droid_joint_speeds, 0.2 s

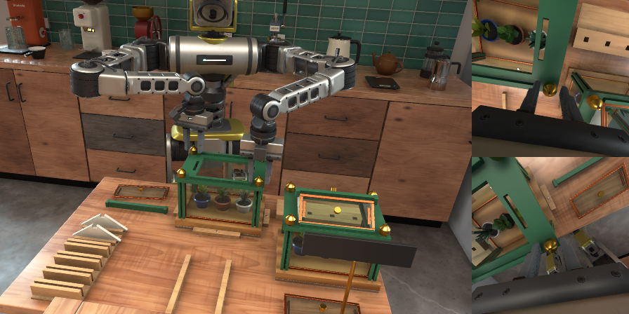R joints 89 31 -97 135 -96 86 135, 262 -74 192, 0 0 -100, -50 -87 0, 35. L joints 94 28 -102 93 -87 80 -134, 463 99 191, 0 0 -100, 32 95 0, 35. Torso joints 480. Base. Camera 1378 -117 735, -88 14 -46, 14 99 5

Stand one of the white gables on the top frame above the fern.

[0.10, 0.01, 0.10, 0.02, 0.17, 0.04, -1.08, 0.68, 0.08, 0.01, 0.06, 0.02, 0.07, 0.09, 1.08, 0.68, 0.001, 0.000, 0.000, 0.00]
